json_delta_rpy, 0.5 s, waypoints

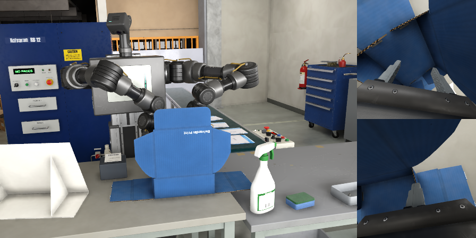R 469 32 132, 50 -7 -86, -13 -99 0, 0. L 450 192 158, 27 -28 -92, 58 -72 38, 80. Base. Camera 1646 -158 626, -94 25 -23, 26 97 -3

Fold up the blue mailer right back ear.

{"right": {"position": {"x": 3.7, "y": -0.6, "z": -10.9}, "rotation": {"roll": 0.0, "pitch": 0.5, "yaw": -0.1}}, "left": {"position": {"x": -3.2, "y": 65.1, "z": 4.1}, "rotation": {"roll": 10.9, "pitch": 13.0, "yaw": 32.3}}}
